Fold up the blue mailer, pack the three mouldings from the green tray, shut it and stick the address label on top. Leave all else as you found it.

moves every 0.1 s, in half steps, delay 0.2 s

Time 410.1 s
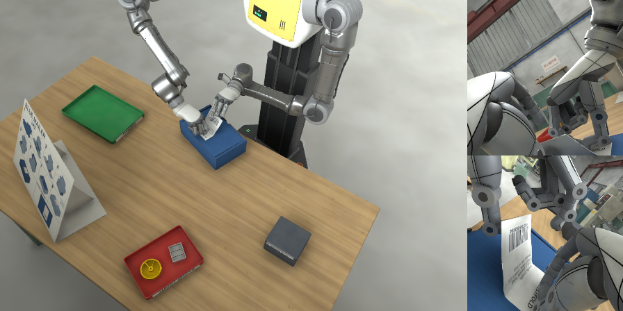C554 R476794484521596483575473440000t519547620i520562622m507549566r489547559e413704571 L489780491462570439523571567021t515475623i517423623m507452580r489457571e593773504

Rt504518488i505478484m500499503
Ri503481486m500501500r500500499
Rt503513492i500486491m500500497r500501497 Lt500500499
R506510501499500498500t502508495i504491495m500500497
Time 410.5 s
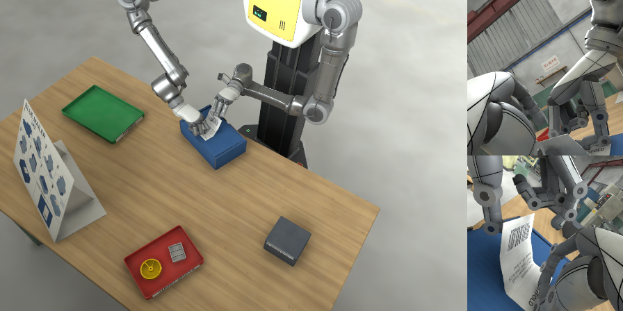C554 R476794484521596483575473440000t520549618i520559619m507548570r489546562e413704571 L488780491462570439523571567021t515475623i517423623m507452580r489457571e593773504

Rt501503499i503496499m500501497r500501497
R504510502t499498502i501501502m500501497r500501498
Rt498493504i495506504r500501498
Rt500502499i498496498m500500501r500499502
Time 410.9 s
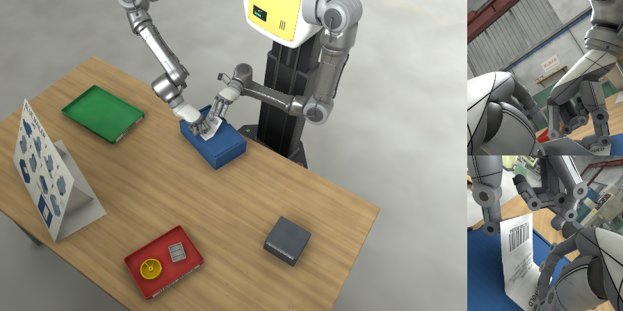C554 R476794484521596483575473440000t520548618i524560620m507549566r489547559e413704571 L488780491462570439523571567021t515475622i517423623m507452580r489457571e593773504

Rt503512493i502485489m500499504r500499503
Rt504517488i505479484m500499503
Rt504516489i506483487m500500501r500500501
Rt503514492i505486491m500501498r500501498
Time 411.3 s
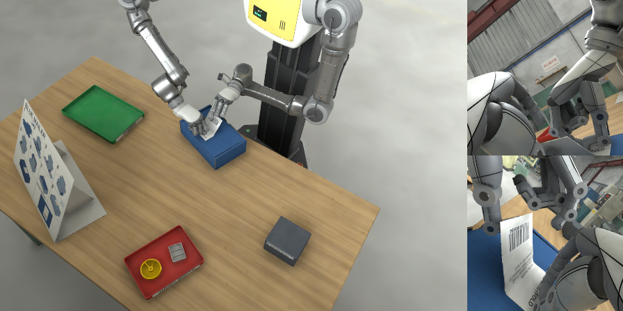C554 R476794484521596483575473440000t520549618i520559619m507548569r489546561e413704571 L488780491462570439523571567021t515475622i517423623m507452580r489457571e593773504

Rt502509496i504490495m500501497
Rt501504499i503495499r500501498
Rt499498501i501500501m500501497r500501498
Rt498492504i495506504r500501498
Rt500501500i498497499m500499502r500499501
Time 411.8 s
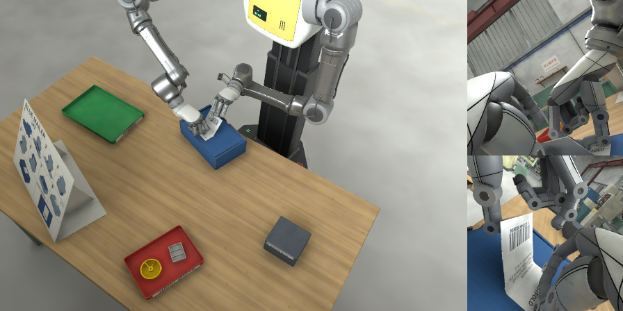C554 R476794484521596483575473440000t520549618i525559620m507549566r489547559e413704571 L488780491462570439523571567021t515475622i517423623m507452580r489457571e593773504

Rt502510494i501486491m500498505r500499503
Rt504517488i505479484m500499504
Rt504516489i503482486
Ri500485489
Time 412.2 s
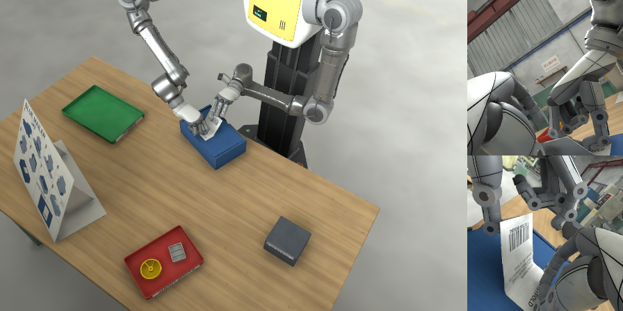C554 R476794484521596483575473440000t520549618i525559620m507548568r489546560e413704571 L488780491462570439523571567021t515475622i517423623m507452580r489457571e593773504

Rt503512494i504487493m500501497r500501498 Lt500499500
Rt501507497i503493497
Rt500502500i502497500r500501498
Rt499497502i501502502m500501497r500501498
